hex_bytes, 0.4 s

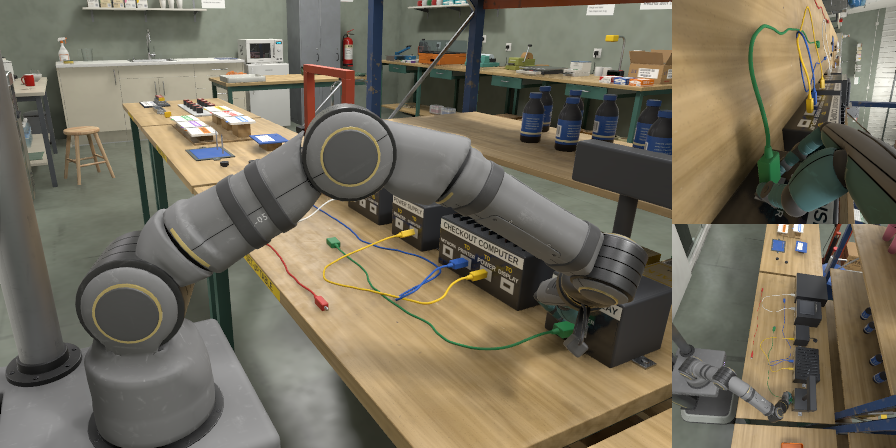R 340 401 664, 56 78 30, -48 1 88, 8, tips 19 23 104, 14 50 106, 6 38 53. Base. Camera 444, 0 35 94, 100 0 0

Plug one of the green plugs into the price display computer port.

7F07E3810800802750FFF8258017F3800800800800800800800800800
